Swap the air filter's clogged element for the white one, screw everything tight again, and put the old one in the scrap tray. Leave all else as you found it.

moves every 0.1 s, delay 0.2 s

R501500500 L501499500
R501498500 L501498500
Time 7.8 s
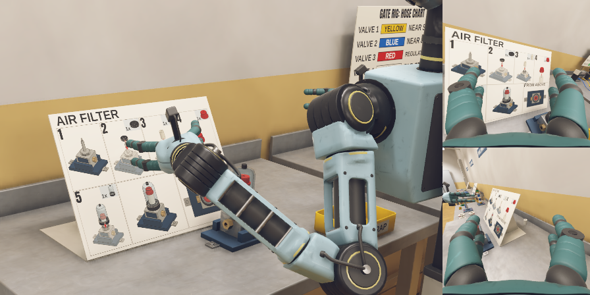C515 R566578656402507484484504599112t519434631i519566631m481566631r481434631e678618642 L481583564467507594590474534112t519566631i519434631m481434631r481566631e564619507

R501493500e500493500 L501493500e500493500
R501485500e500485500 L501485500e500485500
R501476499e500477500 L501476499e500477500
R501468499e498472503 L501468499e498472499
R501465499e498470504 L501465499e497470498
R501466500e498470503 L501466500e497470499
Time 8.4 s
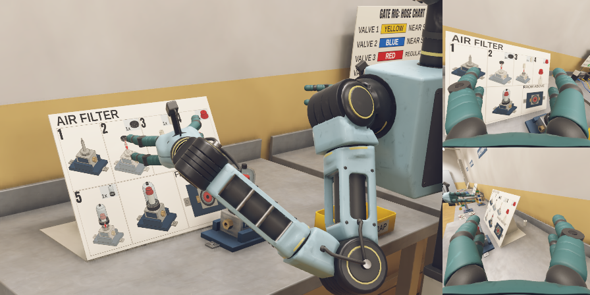C515 R566574656402507484484504599112t519434631i519566631m481566631r481434631e678615642 L481580564467507594590474534112t519566631i519434631m481434631r481566631e564615507

R500469500e499470501 L500468500e499470499
R500470500e500470500 L500470500e500470500
R501469500e500470500 L501469500e500470500
R501470499e500470500 L501470500e500470500
R501471499e501471499 L501471500e501471501
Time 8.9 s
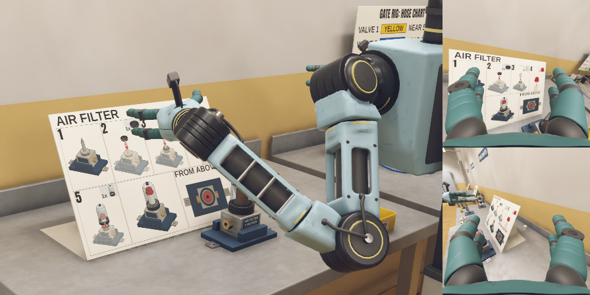C515 R566561656402507484484504599112t519434631i519566631m481566631r481434631e677601643 L481566564467507594590474534112t519566631i519434631m481434631r481566631e563602506

R501470500e500471500 L501470499e500471500
R501472500e501471499 L501472499e501471501
R501471500e500471499 L501471499e501471500
R501474500e502471497 L501474500e502471501
R501479499e502474495 L501479500e504474502
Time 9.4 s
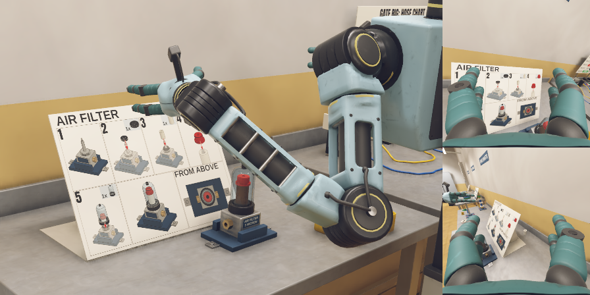C515 R566549656402507484484504599112t519434631i519566631m481566631r481434631e678590643 L481555564467507594590474534112t519566631i519434631m481434631r481566631e563590506

hold
hold
hold
hold
hold
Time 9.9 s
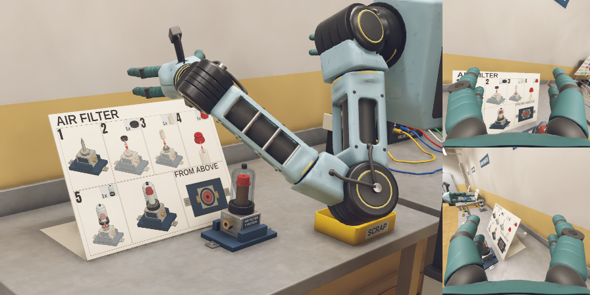C515 R566543655402507484484504599112t519434631i519566631m481566631r481434631e678583641 L481549564467507594590474534112t519566631i519434631m481434631r481566631e564584507

B498502500
R501499500 B493509500
B486519500
B479530500
B472538500
B466545500
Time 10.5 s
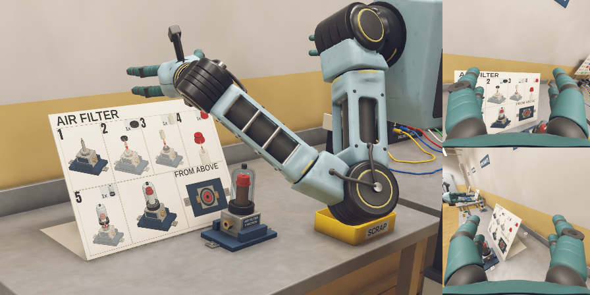C515 R565544651402507484484504599112t519434631i519566631m481566631r481434631e676583633 L480548560467508594591474534112t519566631i519434631m481434631r481566631e562584499

B462550500
B460554500
B459555500
B460554500
B463550500
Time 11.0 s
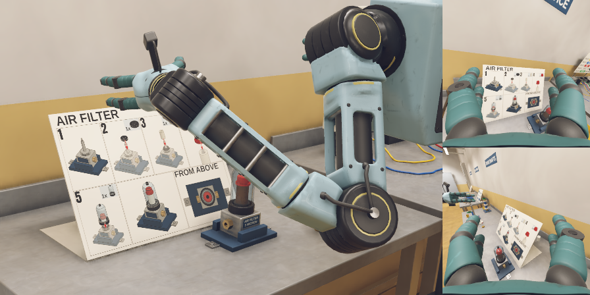C515 R556543620402507484484504599112t519434631i519566631m481566631r481434631e668583602 L471548529467507594590474534112t519566631i519434631m481434631r481566631e554584468

B467545500
B472538500
B478530500
B485520500
B493509500
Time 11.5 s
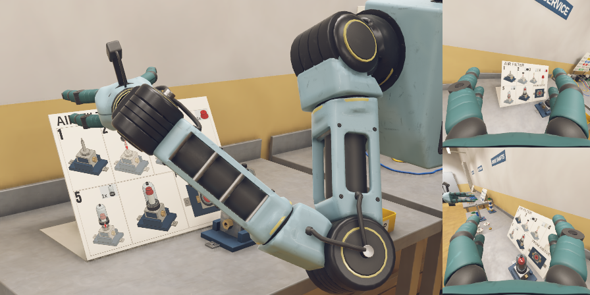C515 R548543591402507484484504599112t519434631i519566631m481566631r481434631e661583576 L463549500467507594590474533112t519566631i519434631m481434631r481566631e547584442

hold
hold
hold
hold
hold
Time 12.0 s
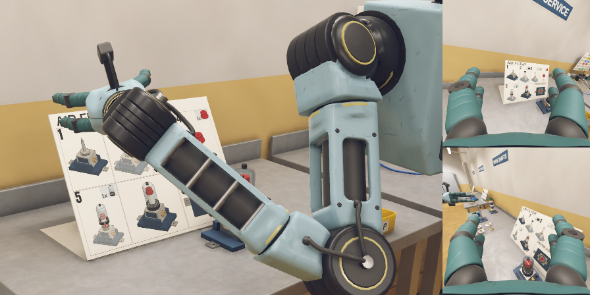C515 R548543588402507484484504599112t519434631i519566631m481566631r481434631e660583573 L463548497467507594591474534112t519566631i519434631m481434631r481566631e546584439

hold
hold
hold
R499505501494501496500t500503500i500497500m500497500r500503500
R495510501487502492500t500512500i500488500m500488500r500512500
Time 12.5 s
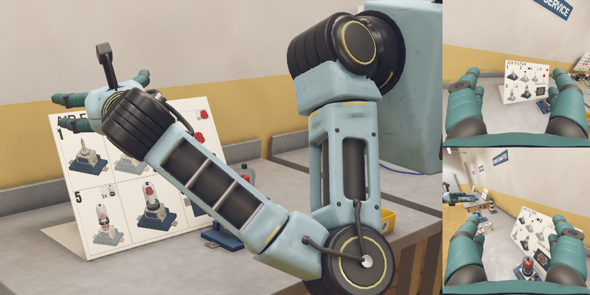C515 R547543587402507484484504599112t519434631i519566631m481566631r481434631e660583573 L462549496467507594590474534112t519566631i519434631m481434631r481566631e546584439

R491516501476503485500
R488520502466506480500t500511500i500489500m500489500r500511500
R487523503458509475500t500511499i500490499m500490499r500510499e477501515
R487524503452513471500t500511500i500489500m500489500r500511500e471502515
R487523502450517469500t500511500i500489500m500489500r500511500e465502515
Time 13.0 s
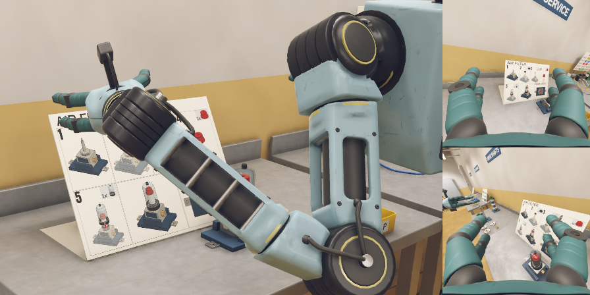C515 R545548588403518484490531595089t519448631i519553632m481553632r481447632e656583577 L462549496467507594590474534112t519566631i519434631m481434631r481566631e546584439

R488522502449521468500t500511500i500488500m500488500r500512500e462501516
R488521502450525468500t500505500i500490500m500490500r500510500e459500515
R489520502451528469500t500505500i500496500m500496500r500504500e457499513
R489519502453531469500t500501500e455498510
R489518502455534469500t500507499i500492499m500492499r500508499e454497508
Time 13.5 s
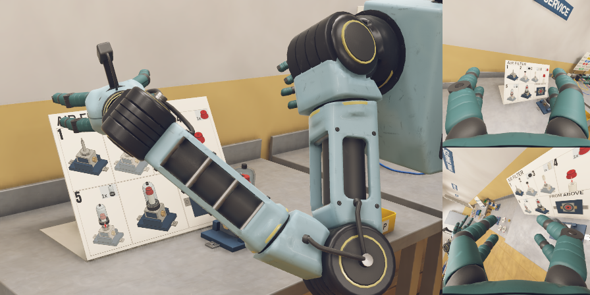C515 R540558589412545485531579553059t519462631i519538631m481538631r481462631e642584583 L462549496467507594590474534112t519566631i519434631m481434631r481566631e546584439

R489518501458537469500t500501500i500499500m500499500r500501500e453495505
R489518501460540470500t500506499i500491499m500491499r500509499e457491508
R489518500462543470500t500498500i500501500m500501500r500499500e467483518
R489518501465545471500e476474529
R489518501468547472500e481467535
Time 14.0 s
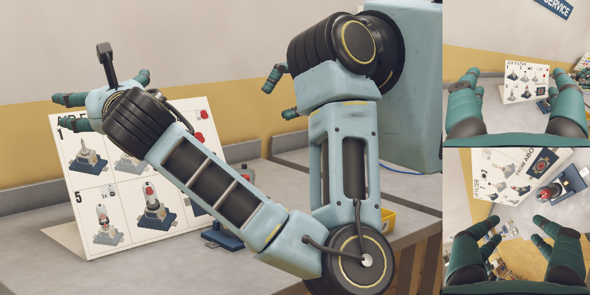C515 R536565590427568488569572489051t519467631i519533631m481533631r481467631e628583585 L462549496467507594590474534112t519566631i519434631m481434631r481566631e546584439

R490518502470550472500e482464535
R490519502473552473500e481461532
R490519503476554473500i500501500m500501500r500499500e478459529
R489520502480555474500e476459524
R487521503483556475500e472457520
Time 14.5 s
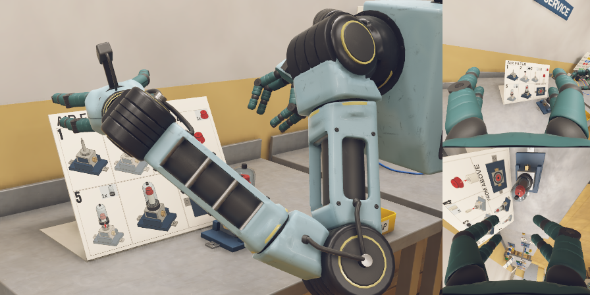C515 R531573590451587492559527424053t519465631i519534631m481534631r481466631e619571596 L462549496467507594590474534112t519566631i519434631m481434631r481566631e546584439

R486522503486558476500e468461512
R486523503490558476500e465465505
R486524503493556478500e464470498
R486524503497551480500e464478491
R487521503499542485500e469486488
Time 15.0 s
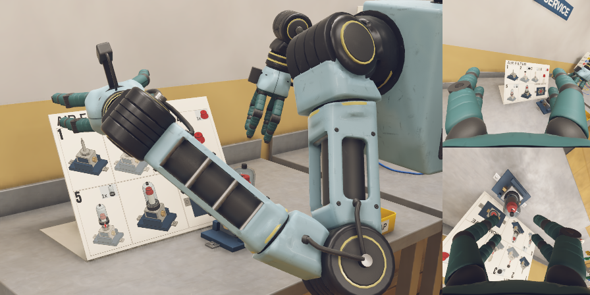C515 R526583592482598497486494401054t519465631i519535631m481535631r481465631e605554603 L462549496467507594590474534112t519566631i519434631m481434631r481566631e546584439

R490517502501531489500
R494511501501519494500
R498505500501510497500
R500502500
hold
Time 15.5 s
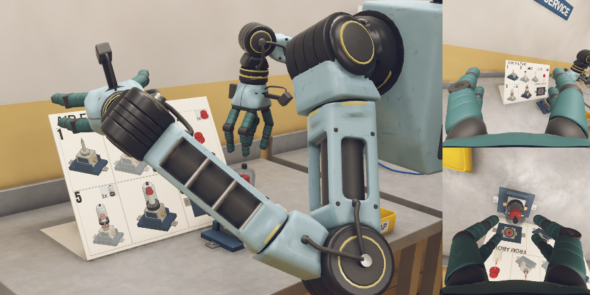C515 R521590593500600500441500419054t519465631i519535631m481535631r481465631e596550599 L462549496467507594590474534112t519566631i519434631m481434631r481566631e546584439

hold
hold
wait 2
R503499499
hold
hold
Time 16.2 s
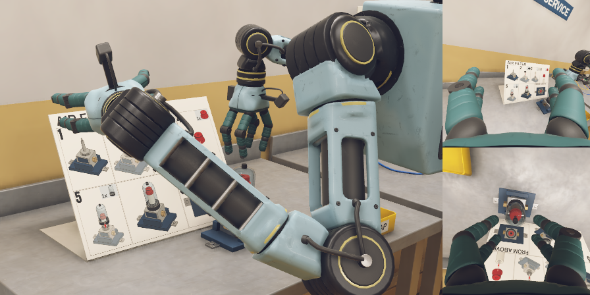C515 R521591593500600500440500420054t519465631i519535631m481535631r481465631e596550599 L462549496467507594590474534112t519566631i519434631m481434631r481566631e546584439

hold
R502499500
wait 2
R501505501500510500500t500503500i500496500m500496500r500504500
R500512502500520500500t500511498i500483497m500483497r500517497
R500519502500532500500t500504500i500494500m500494500r500506500
R500523502500538500500t500513497i500481495m500481495r500519495
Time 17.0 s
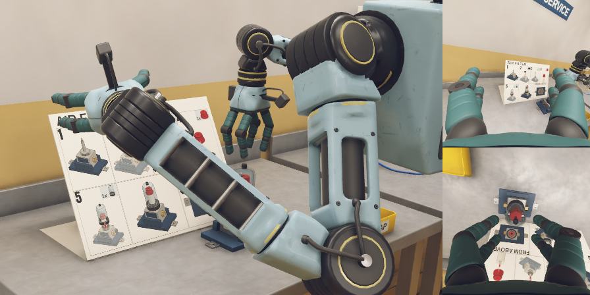C515 R521592593500600500434500425046t519469630i519530631m481530631r481470631e596551599 L462549496467507594590474534112t519566631i519434631m481434631r481566631e546584439

R500528501500533500500t500497501i500506501m500506501r500494501
R500531501500523500500
R501535500t500493502
R501536500500505501500
R502535500
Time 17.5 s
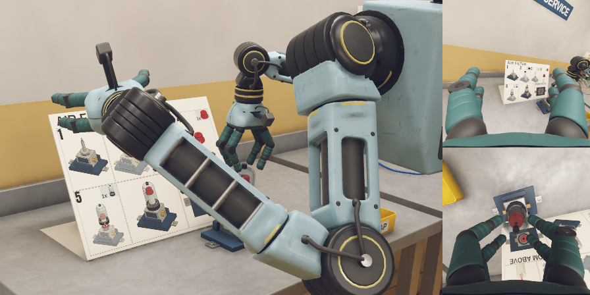C515 R521602593501600500411501455043t519470631i519529631m481529631r481471631e596556596 L462549496467507594590474534112t519566631i519434631m481434631r481566631e546584439

R502531500
R502522500
hold
hold
hold
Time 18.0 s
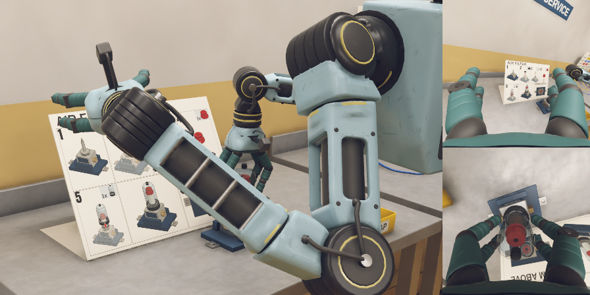C515 R521613593500600500410500456046t519469631i519531631m481531631r481469631e597560594 L462549496467507594590474534112t519566631i519434631m481434631r481566631e546584439

hold
hold
Rt500511500i500489500m500489500r500511500
R502499500500499500500t500508498i500489498m500489498r500511498
Rt500504500i500497500m500497500r500503500
R501499500500498500500t500505499i500493499m500493499r500507499
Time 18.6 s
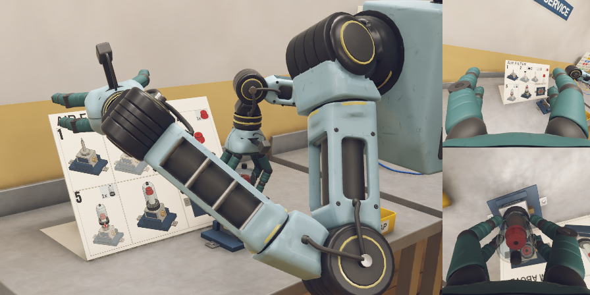C515 R521614593500600500410500456034t519475631i519525631m481525631r481475631e598560594 L462549496467507594590474534112t519566631i519434631m481434631r481566631e546584439

R501498500500498500500t500517495i500476492m500475492r500524492
R501499500500497500500t500528488i500461480m500461480r500539480
R501499499500495500500t500530485i500457475m500457475r500542475
R501498499500492500500t499529487i500458476m500459476r500541476
R501498499500484500500t499528487i500459476
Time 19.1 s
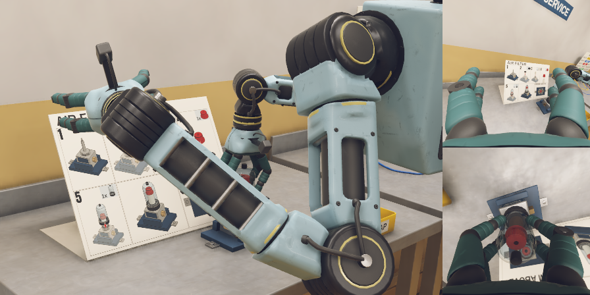C515 R521614594500600500412500453030t519477630i519523631m481523631r481477630e597560594 L462549496467507594590474534112t519566631i519434631m481434631r481566631e546584439

R501498499500475500500
R501498499500457500500m500460477
R501498499500441500500
R501498499500429500500
R502498499500424500500
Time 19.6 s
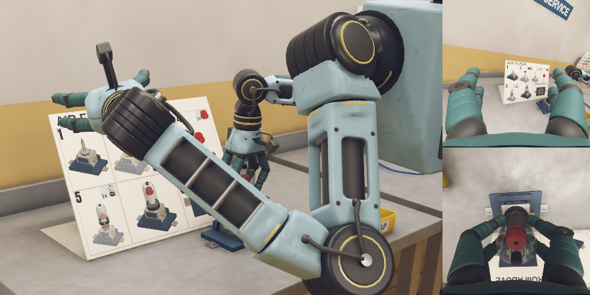C515 R521614594500600500436500424030t520477630i519523631m481523631r481477630e597558596 L462549496467507594590474534112t519566631i519434631m481434631r481566631e546584439

R502498500500422500500
R502498500500421500500
R502498500500421500500
R502498500500421500500
R501498500500421500500
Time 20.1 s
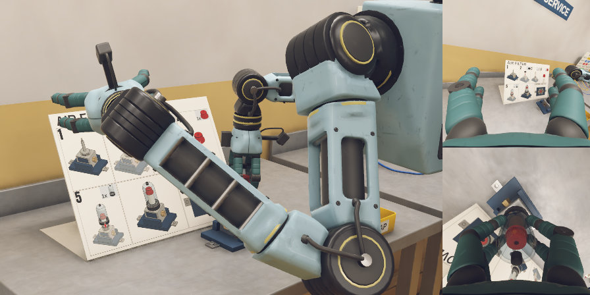C515 R521614593500600500531500405030t519477630i519523631m481523631r481477630e597554598 L462549496467507594590474534112t519566631i519434631m481434631r481566631e546584439

R502498500500421500500
R501498500500421501500
R502498500500421501500
R502498500500421501500
R501498500500422501500
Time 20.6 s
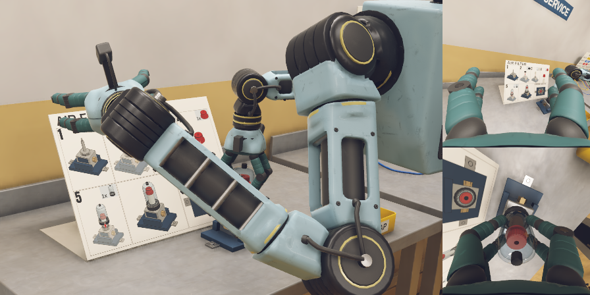C515 R521614593500600500598500479030t519477630i519523631m481523631r481477630e597550600 L462549496467507594590474534112t519566631i519434631m481434631r481566631e546584439

R501498500500422500500
R501498500500422500500
R501498500500421501500e499496501
R501498500500421501500t499527488i501459476m501459476r501540477
R501498500500421501500
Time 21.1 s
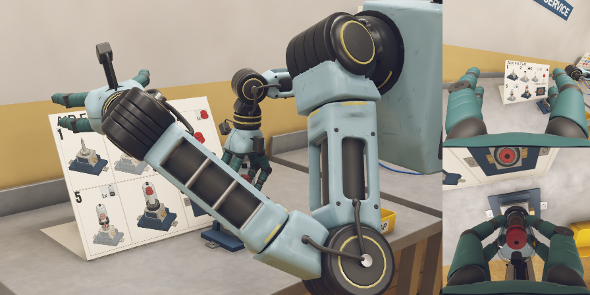C515 R521613593501600500568500573030t519477630i519523631m481523631r481477630e596547601 L462549496467507594590474534112t519566631i519434631m481434631r481566631e546584439

R501498500500421500500
R501498500500421500500
R501498500500421500500
R501498500499421500500
R501498500499421500500
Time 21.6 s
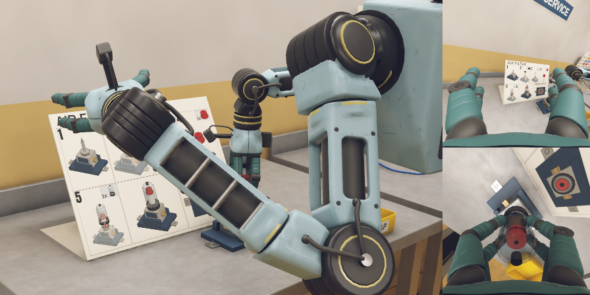C515 R521613593500600501471500596030t519477630i519523631m481523631r481477630e596544601 L462549496467507594590474534112t519566631i519434631m481434631r481566631e546584439

R501498500499421500500
R501498500500425500500
R501498500500445500500i501459476m501459476r501541476
R501498499500467500500
hold
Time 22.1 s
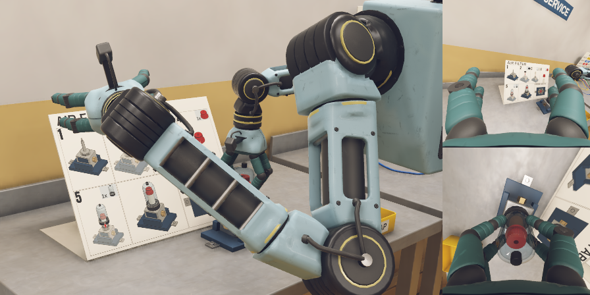C515 R521613594500600500404500528030t519477630i519523631m481523631r481477630e595542602 L462549496467507594590474534112t519566631i519434631m481434631r481566631e546584439

hold
hold
hold
R501498500500501500500t499521492i501467484m501467484r501532484
R501498500500502500500t500507498i500488496m500488496r500512496
R501498500500504500500t500499500i500501500m500501500r500499500
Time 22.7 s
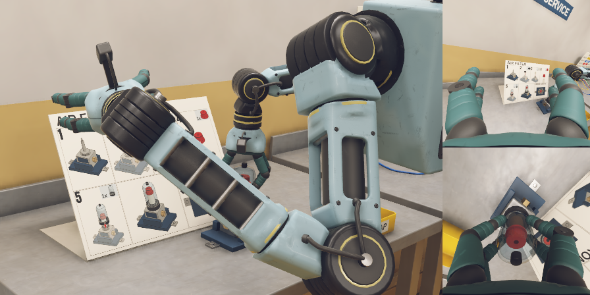C515 R521613594500600500401500516030t519477630i519523631m481523631r481477630e595542602 L462549496467507594590474534112t519566631i519434631m481434631r481566631e546584439

R502498499500510500500t500497500i500503500m500503500r500497500
R502498499500529500500t500496500i500505500m500505500r500496500
R502499500500551500500
R502500500500568500500
R502500500500577500500
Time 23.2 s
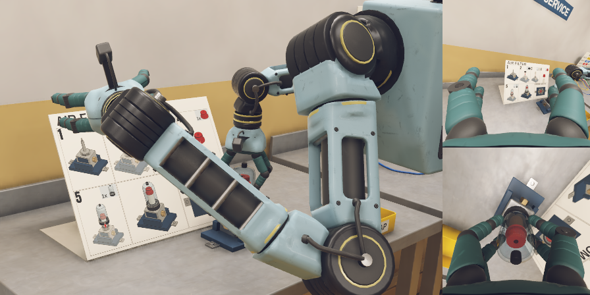C515 R521613593500600500408500539040t520472630i519528631m481528631r481472631e595542602 L462549496467507594590474534112t519566631i519434631m481434631r481566631e546584439

R501500500500580500500i500501500m500501500r500498500
R501499500500581500500t499499500i500501500m500501500
R501499500500581500500t499498500e502509498
R502499499500582500500i500501500m500501500
R502500500501582500500
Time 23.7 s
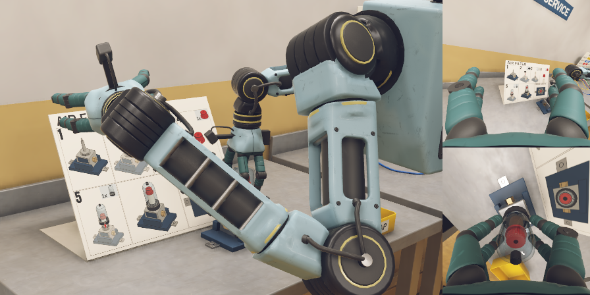C515 R521613593500600500486500599043t519471630i519529631m481529631r481470631e596544601 L462549496467507594590474534112t519566631i519434631m481434631r481566631e546584439

R502500500501582500500t500499501
R501500500501581500500
R501500499500581500500
R501499500500582501500
R502499500500582500500
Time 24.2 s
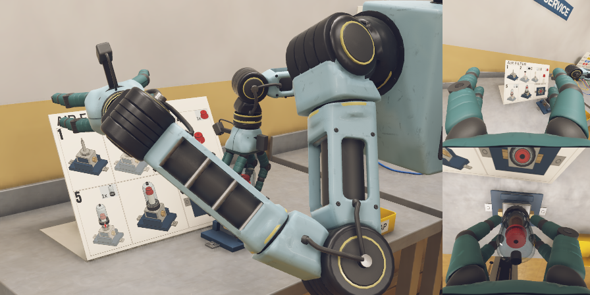C515 R521613593500600500581500559045t519469631i519530631m481530631r481470631e596547601 L462549496467507594590474534112t519566631i519434631m481434631r481566631e546584439

R502499500500582500500
R502499500500582500500
R501500499500582500500
R501500499500581500500e500512494
R501500499500581500500
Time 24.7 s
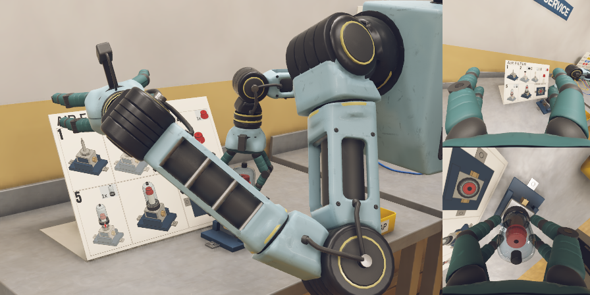C515 R521613594500600500590500456045t519469631i519530631m481530631r481470631e597550600 L462549496467507594590474534112t519566631i519434631m481434631r481566631e546584439

R501499500500581500500
R502499500500582500500
R502499500500582500500
R502500500500582500500
R502500500500582499500
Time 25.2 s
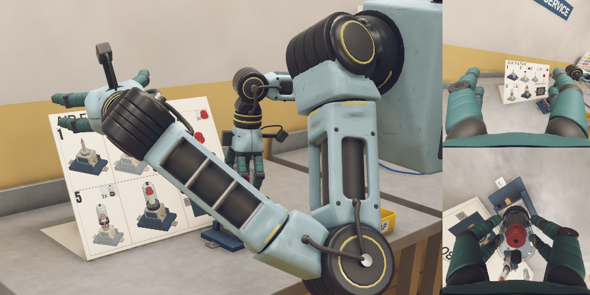C515 R521613593500600500504500400045t519469631i519530631m481530631r481470631e598555598 L462549496467507594590474534112t519566631i519434631m481434631r481566631e546584439

R501500500500582500500
R501500500500578500500
R501499500500557500500
R502499500500534500500
R502499500
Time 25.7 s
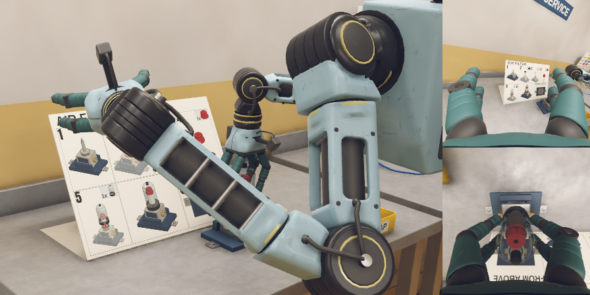C515 R521613593500600500417500445045t519469631i519530631m481530631r481470631e597558595 L462549496467507594590474534112t519566631i519434631m481434631r481566631e546584439

hold
hold
hold
Rt500506500i500495501m500495501r500505501
Rt500503500i500496500m500496500r500504500
R501499500500498500500t500513496i500481495m500481495r500519495
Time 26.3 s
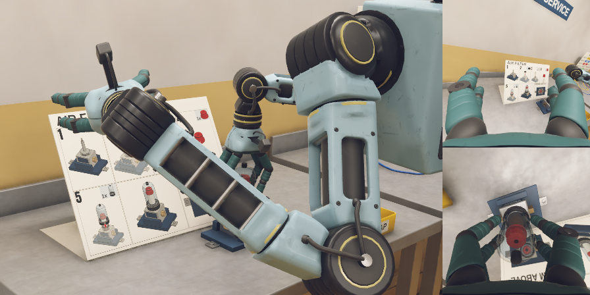C515 R521613593500600500410500456045t519469631i519530631m481530631r481470631e598559595 L462549496467507594590474534112t519566631i519434631m481434631r481566631e546584439

R501499500500497500500t500506500i500495500m500495500r500505500
R501499500500495500500t500501500i500499500m500499500r500501500
R502499500500489500500t500511497i500481494m500482494r500519494
R501500500500470500500t500523491i500464484m500465484r500536484
R501499500500449500500t500529486i500456475m500457475r500544475
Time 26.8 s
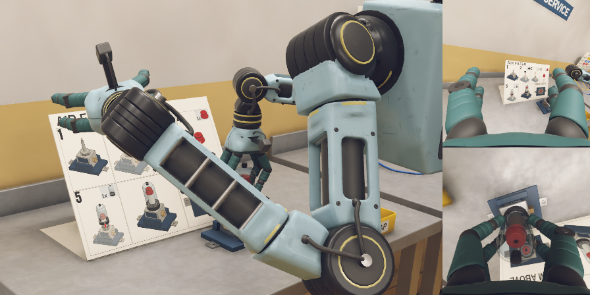C515 R521613593500600500412500453035t519475631i519526631m481525631r481474631e597559595 L462549496467507594590474534112t519566631i519434631m481434631r481566631e546584439

R502499500500432500500t499527487
R502499500500423500500m500460476
R502499500500420500500t499526488
R502499500500419500500
R502499500500419500500
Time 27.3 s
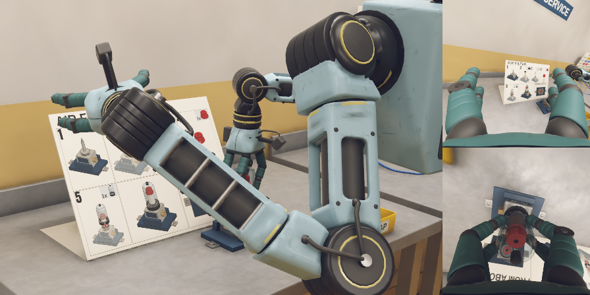C515 R521613593500600500465500406030t520478630i519524631m481522630r481477631e597555597 L462549496467507594590474534112t519566631i519434631m481434631r481566631e546584439

R502499500500419500500
R502499500500418500500e499492503
R502498500500418500500
R502498500500418500500
R501499500500418500500
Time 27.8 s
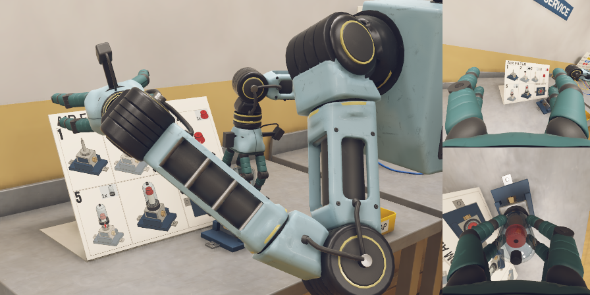C515 R521613593500600500565500424030t520478630i519524631m481522630r481477631e597551599 L462549496467507594590474534112t519566631i519434631m481434631r481566631e546584439

R501499500500418501500
R501499500500418501500
R501499500500419501500
R501499500500419500500
R501499500500419500500
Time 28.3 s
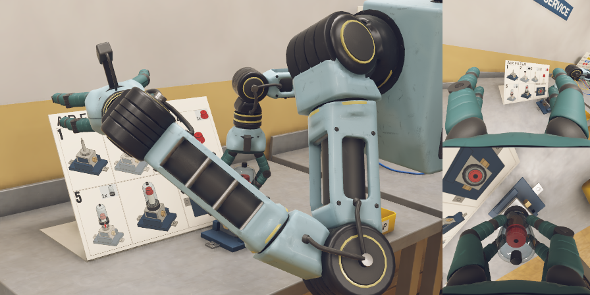C515 R521613593500600500598500522030t520478629i519524631m481522630r481477631e597548600 L462549496467507594590474534112t519566631i519434631m481434631r481566631e546584439

R501499500500418500500
R501499500500418501500
R501499500500418501500
R501499500500418500500
R501499500500418500500
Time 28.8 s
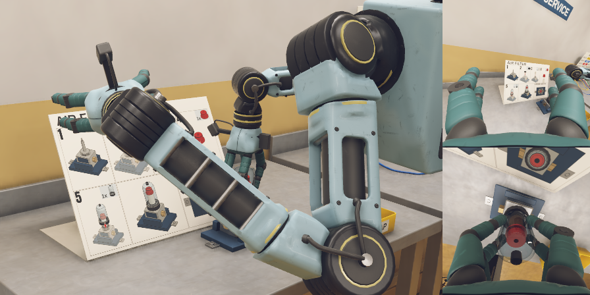C515 R521613593500600500527500596030t520478629i519524631m481522630r481477631e596545601 L462549496467507594590474534112t519566631i519434631m481434631r481566631e546584439

R501499500499418500500
R501499500499418500500
R501499499499419500500
R501499499500423500500t498525489i501458475m501460476r501542475
R501499499500442500500i501458475m501460476r501542475
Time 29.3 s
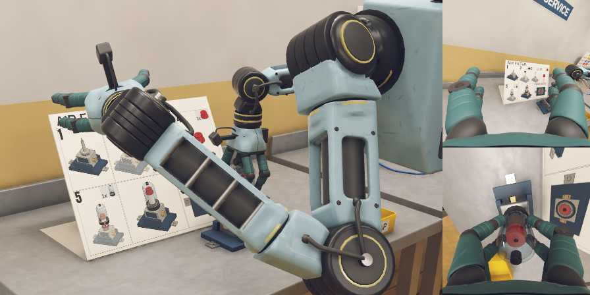C515 R521613594500600500428500569030t520478629i519524631m481522630r481477631e596542602 L462549496467507594590474534112t519566631i519434631m481434631r481566631e546584439

Ri501458475m501460476r501542475
Ri501458475m501460476r501542475
Ri501458475m501460476r501542475
Ri501458475m501460476r501542475
Ri501458475m502460476r501542475
